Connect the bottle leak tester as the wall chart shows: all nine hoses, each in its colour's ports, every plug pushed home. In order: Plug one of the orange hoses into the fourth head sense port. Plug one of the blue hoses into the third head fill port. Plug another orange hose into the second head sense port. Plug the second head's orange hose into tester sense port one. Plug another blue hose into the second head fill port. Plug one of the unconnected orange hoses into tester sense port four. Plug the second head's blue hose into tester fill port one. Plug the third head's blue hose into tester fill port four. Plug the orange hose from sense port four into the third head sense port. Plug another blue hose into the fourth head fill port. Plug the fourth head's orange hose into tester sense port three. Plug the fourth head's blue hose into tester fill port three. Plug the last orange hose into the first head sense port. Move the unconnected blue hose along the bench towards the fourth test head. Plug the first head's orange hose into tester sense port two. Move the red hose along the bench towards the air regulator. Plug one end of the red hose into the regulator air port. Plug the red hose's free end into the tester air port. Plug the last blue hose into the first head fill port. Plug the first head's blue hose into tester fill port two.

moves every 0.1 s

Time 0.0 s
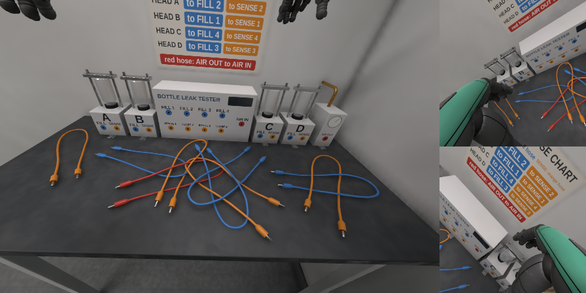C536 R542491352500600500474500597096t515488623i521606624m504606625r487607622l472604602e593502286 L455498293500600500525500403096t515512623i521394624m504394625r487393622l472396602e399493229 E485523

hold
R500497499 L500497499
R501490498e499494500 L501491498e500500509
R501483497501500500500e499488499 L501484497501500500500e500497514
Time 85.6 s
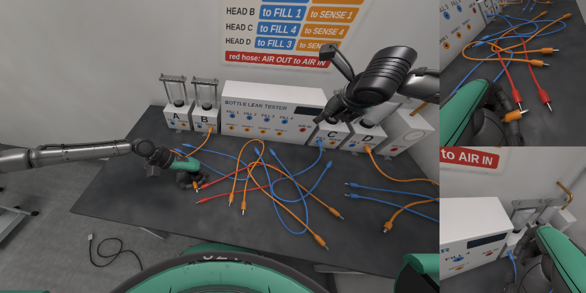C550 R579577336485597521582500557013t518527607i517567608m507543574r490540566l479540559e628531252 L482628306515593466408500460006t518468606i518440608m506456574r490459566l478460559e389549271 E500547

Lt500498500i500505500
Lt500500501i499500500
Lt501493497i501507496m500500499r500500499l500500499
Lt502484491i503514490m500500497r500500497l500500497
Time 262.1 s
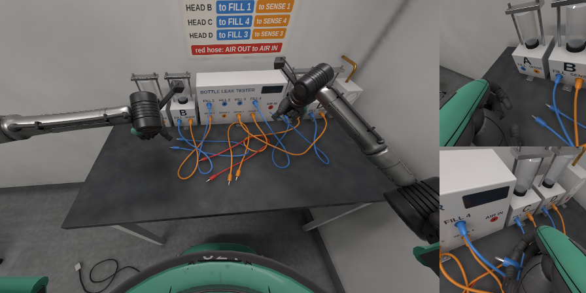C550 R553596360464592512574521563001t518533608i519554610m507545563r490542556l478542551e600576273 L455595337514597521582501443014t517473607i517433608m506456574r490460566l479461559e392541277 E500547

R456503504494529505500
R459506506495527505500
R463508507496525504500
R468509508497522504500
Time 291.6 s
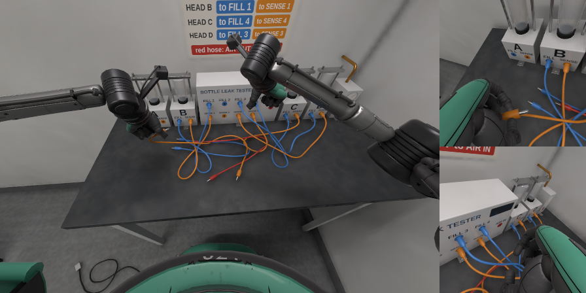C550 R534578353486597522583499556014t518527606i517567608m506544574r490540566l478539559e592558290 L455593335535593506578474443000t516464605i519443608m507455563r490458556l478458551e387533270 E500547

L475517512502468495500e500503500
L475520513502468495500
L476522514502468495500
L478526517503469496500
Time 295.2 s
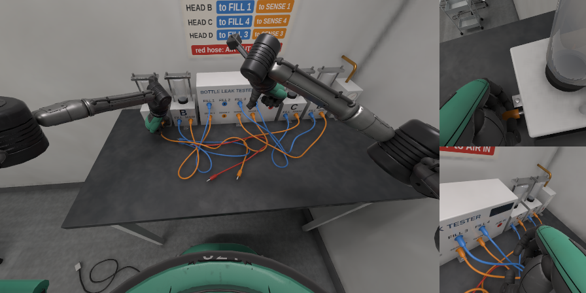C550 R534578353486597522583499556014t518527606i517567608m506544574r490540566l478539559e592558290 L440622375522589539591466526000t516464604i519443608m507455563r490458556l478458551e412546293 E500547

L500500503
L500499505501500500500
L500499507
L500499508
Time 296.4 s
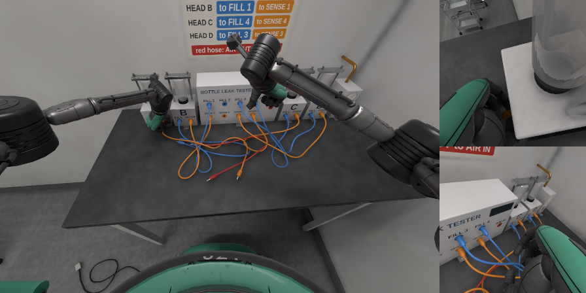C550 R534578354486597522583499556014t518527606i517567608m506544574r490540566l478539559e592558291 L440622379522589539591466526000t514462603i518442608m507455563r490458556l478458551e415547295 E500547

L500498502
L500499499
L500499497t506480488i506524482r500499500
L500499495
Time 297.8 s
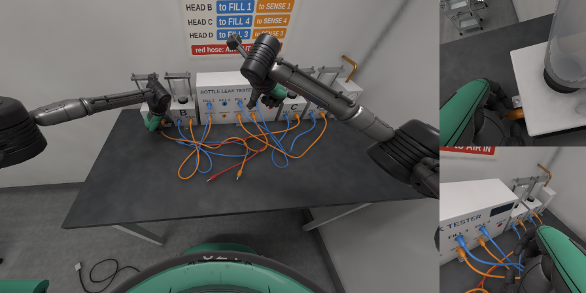C550 R534578353486597521583499557014t518527606i517567608m506544574r490540566l478539559e592558290 L440619374522589539591467525015t517474607i517432607m507457571r490459562l478461559e411546292 E500547

L505484477498512504500i500501500r500500502l501500501
L507483476497519507500r500500502e483485490
L509482477498524509500e485484491
L511480478498527510500r500500502e486485491
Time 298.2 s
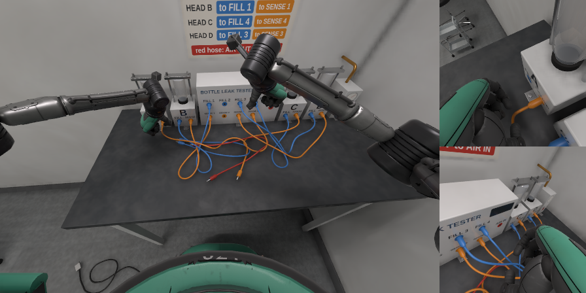C550 R534578353486597521582499557014t518527606i517567608m506544574r490540566l478539559e592558290 L442613366522592533597474505014t517473606i517433607m507456574r490460565l479461559e403540288 E500547

L512479480498528511500e489487492
L513478485500527511500e491487493
L513478488501525510500
L513480491501522508500
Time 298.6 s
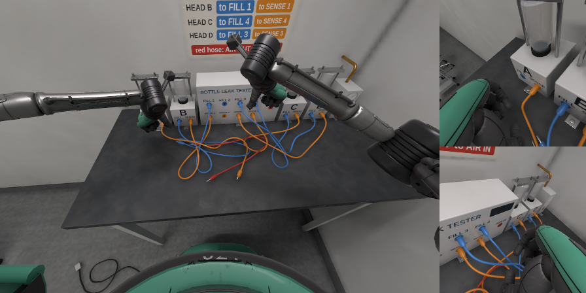C550 R534578353486597521583499556014t518527606i517567608m506544574r490540566l478539559e592558290 L448603357518596523592492462014t517473606i517433607m507456574r490460566l479461560e399534284 E500547

L513481493502518507500
L512484494502514505500
L511486494501510503500
L507491496501505502500
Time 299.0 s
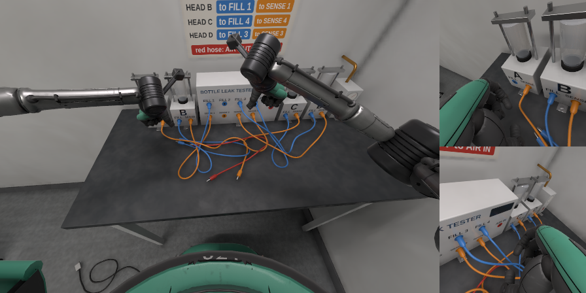C550 R534578353486597521583499556014t518527606i517567608m506544574r490540566l478539559e592558290 L452597354515596521583499444014t517473606i517433607m507456574r490460566l479461560e397531283 E500547

hold
hold
hold
B496499495
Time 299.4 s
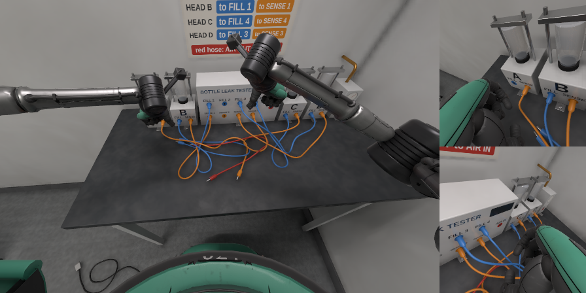C550 R534578353486597521583499556014t518527606i517567608m506544574r490540566l478539559e592558290 L454595354514597522581501442014t517473606i517433607m507456574r490460566l479461560e397531283 E500547

B486494483
B472488468
L504496495 B462484457
B459483452
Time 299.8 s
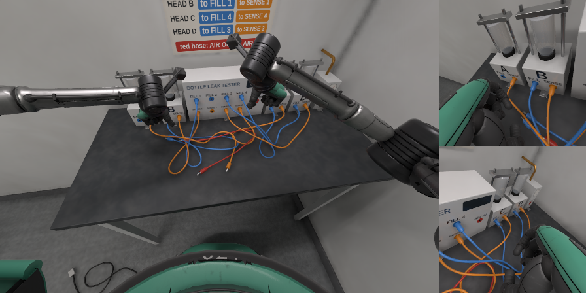C551 R534578353486597521583499556014t518527606i517567608m506544574r490540566l478539559e592558289 L454596353515597521581500442014t517473606i517433607m507456574r490460566l479461560e398531282 E500547

B464485457
B474489469
B488495485
hold
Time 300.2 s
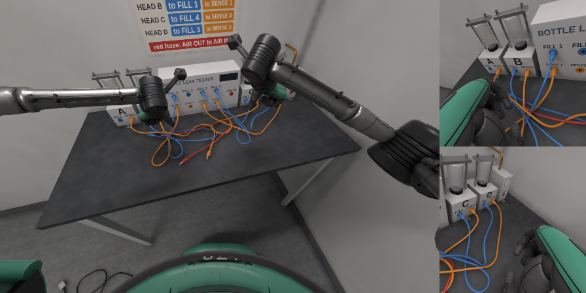C550 R534577354486596522582499557014t518527606i517567608m506544574r490540566l478539559e591558292 L453595354514596522582502442014t517473606i517433607m507456574r490460566l479461560e397531285 E500547

hold
hold
hold
hold
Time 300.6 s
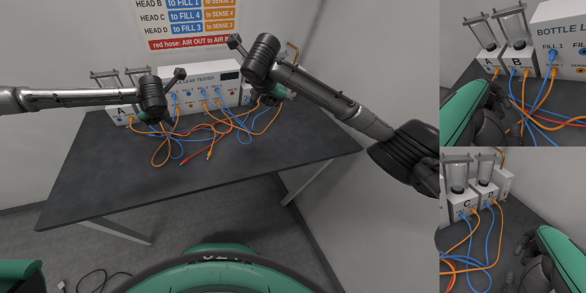C550 R534578353486597521583499556014t518527606i517567608m506544574r490540566l478539559e592558290 L454595354514597522582501442014t517473606i517433607m507456574r490460566l479461560e397531283 E500547

hold
hold
hold
hold
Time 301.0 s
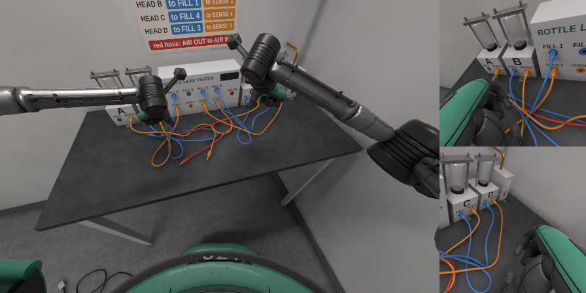C550 R534578353486597521583499557014t518527606i517567608m506544574r490540566l478539559e592558290 L454595354515597522582501442014t517473606i517433607m507456574r490460566l479461560e398531283 E500547

R488505499500495500500 L490489500
R475511500500489500500 L479479500
R465519501500482500500 L469474501
R461525501499477499500 L465473502
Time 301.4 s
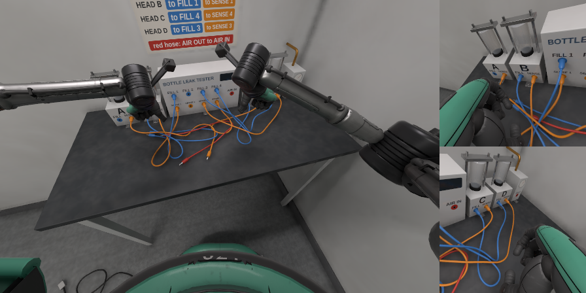C550 R525583354483597519573500568014t518527606i517567608m506544574r490540566l478539559e588560291 L446588354515597522582501442014t517473606i517433607m507456574r490460566l479461560e392529278 E500547

R458532501499473499500e493508500 L465475503
R456537501500471500500e493509499 L467479502
R456539501500469500500e492511499 L472483502
R457539502500469500500e490511499 L477488501
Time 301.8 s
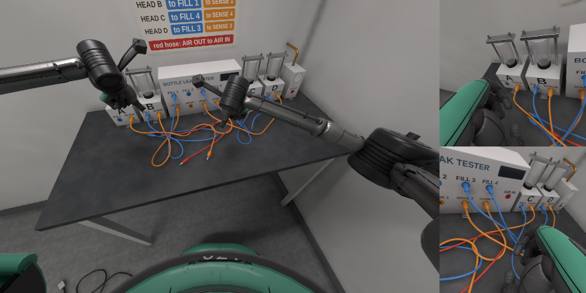C550 R506598354479597509539500592014t518527606i517567608m506544574r490540566l478539559e585564291 L432579355515596522581501442014t517473606i517433607m507456574r490460566l479461560e386528268 E500547

R460537501500472500500e488510500 L486494501
R464534501500476500500
R469532501500481500500
R474528501500485501500
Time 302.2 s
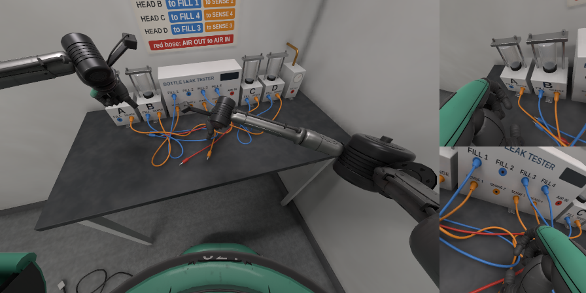C550 R490613354478598500504501600014t518527606i517567608m506544574r490540566l478539559e578568292 L428578355515597522582501442014t517473606i517433607m507456574r490460566l479461560e385528266 E500547

R479524500500490501500 L500500499
R484519500501495500500
R490511500501498500500
R496504500
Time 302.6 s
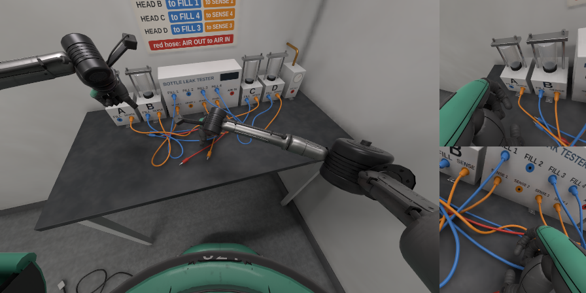C550 R483621354478598498494500600014t518527606i517567608m506544574r490540566l478539559e573570292 L428578355515597522582501442014t517473606i517433607m507456574r490460566l479461560e385528266 E500547

hold
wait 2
L500500500
R501499500
hold
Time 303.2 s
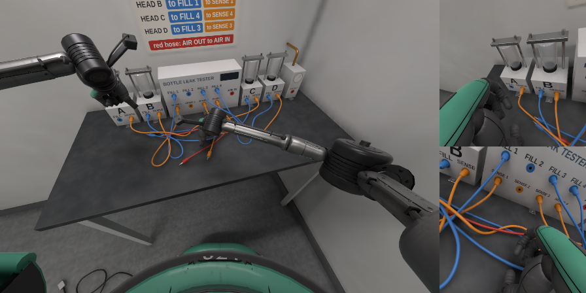C550 R483621354478597499494500600014t518527606i517567608m506544574r490540566l478539559e573571291 L428578355515597522582501442014t517473606i517433607m507456574r490460566l479461560e385528266 E500547

hold
hold
R497501500t500503500i501498500
R490504501t500506498i501494497m500500499r500500499
R485508502t500502500i500498500m500499500r500500501
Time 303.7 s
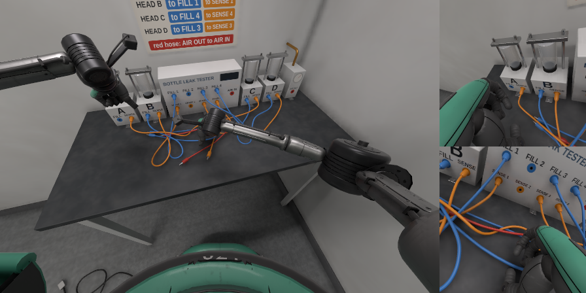C550 R481622354478597499494500600010t518529606i518565607m506544574r490540565l478539559e571571292 L428578355515597522582501442014t517473606i517433607m507456574r490460566l479461560e384528266 E500547

R485512502t500502499i500496499m500500499r500500501
R490514501t501510496i502489496m500500498r500501498l501501498
R494516500t500500501i500500501m500500501r500501500l501500500
R497515500r500500501l500500501
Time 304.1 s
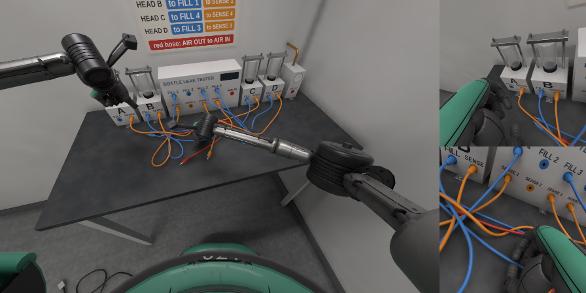C550 R477627355478597498494500600000t518536604i519557605m506543573r490541565l479539558e566573291 L428578355515597522582501442014t517473606i517433607m507456574r490460566l479461560e385528266 E500547

R499510500
R500507500
hold
Rt500497502
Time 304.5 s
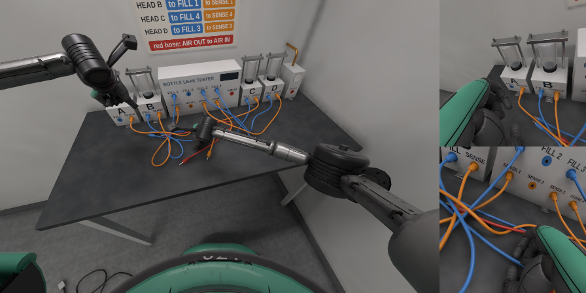C550 R476629356477597499494500600005t518533605i518561607m506543575r490540566l478539560e564574291 L428578355515597522582501442014t517473606i517433607m507456574r490460566l479461560e384528267 E500547

R500506499t500497503i499503502
Rt500502502i500497501
Rt500503502
R501506499i500496501
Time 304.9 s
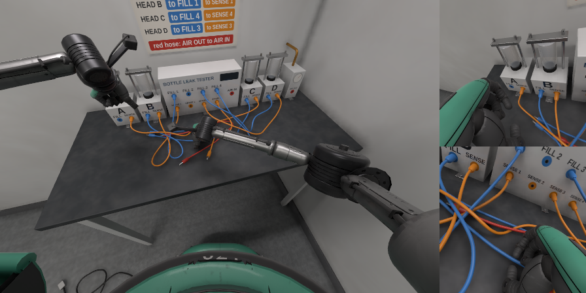C550 R476629355477597499494500600004t517533605i518561607m506543575r490540566l478539560e565574291 L428578355515597522582501442014t517473606i517433607m507456574r490460566l479461560e384528267 E500547

R501505500t500503501i500496501
Ri501496501
R501506500t500502501i501495501
Rt500502501
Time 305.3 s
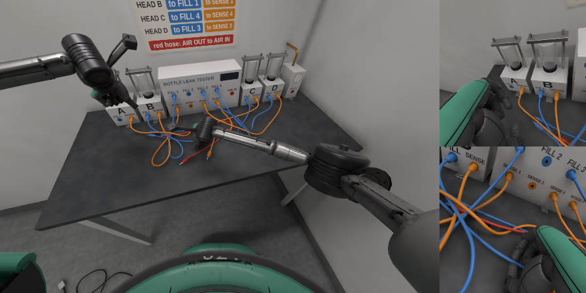C550 R476629356477597499494500600000t518537606i519555608m506543575r490540566l478539560e565574291 L428578355515597522582501442014t517473606i517433607m507456574r490460566l479461560e384528266 E500547

Ri500495500
R500506499t499503500i500495499
Rt500499500i500499499
R501506499t501508496i502491495m500500498r500500498l501500499
Rt502517490i504483489m500500497r500500497l501500497
